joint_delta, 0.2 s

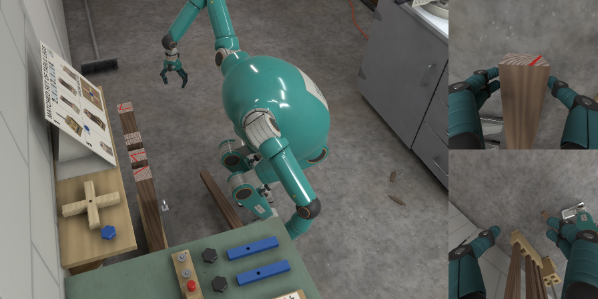R joints 62 136 -54 131 111 -47 -134, 356 -438 614, -1 1 -100, -91 43 1, 74, tips 0 -46 145, 12 45 147, -12 45 147. L joints 3 42 -22 78 -149 29 31, 97 427 133, 0 0 -100, 97 24 0, 74, tips 0 46 145, 12 -44 146, -12 -44 146. Torso joints 167. Base. Camera 471 1344 1966, -14 -68 -72, -98 21 -1

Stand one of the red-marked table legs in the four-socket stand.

R500500500500499500500501t500500500i500500500m500500500 L517491491467506487489502t500500500i500499500m500499500 B500500500
